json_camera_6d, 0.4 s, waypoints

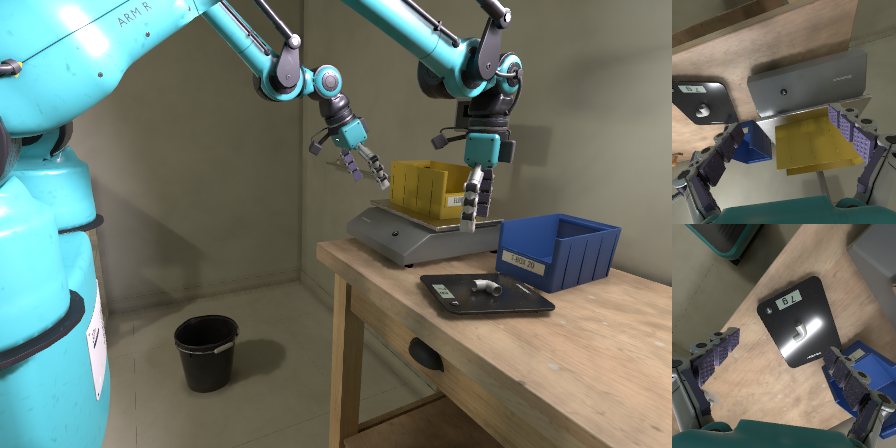R 256 -1 697, -3 96 27, 51 -22 83, 116. L 85 -98 908, 44 78 44, -41 -26 87, 116. Camera 347, 3 -96 -27
{"right": {"position": [0.256, -0.001, 0.697], "rotation": [-0.857, -0.166, 0.487, 0.514, -0.216, 0.830], "gripper": 0.116}, "left": {"position": [0.085, -0.098, 0.908], "rotation": [-0.798, 0.568, -0.204, -0.409, -0.261, 0.874], "gripper": 0.116}}

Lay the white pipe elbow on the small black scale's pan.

{"done": true}
